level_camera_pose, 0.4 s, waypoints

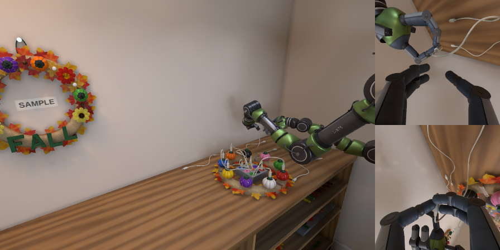R 500 459 1234, -81 52 28, 15 64 -75, 0, tips 0 -11 130, 12 1 126, -12 9 129. L 443 407 1227, 62 42 67, -67 72 17, 30, tips 0 24 145, 12 -23 147, -12 -23 147. Base. Camera 630, -1 31 95, 100 3 0
R625615559419552528515564425000t500500500i500500500m500500500 L611602557562542567433572517030t500500500i500500500m500500500 B500500500

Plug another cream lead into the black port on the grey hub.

R623617559418550526516565425000t500509495i500499500m500489493 L614604557563541567433572518030
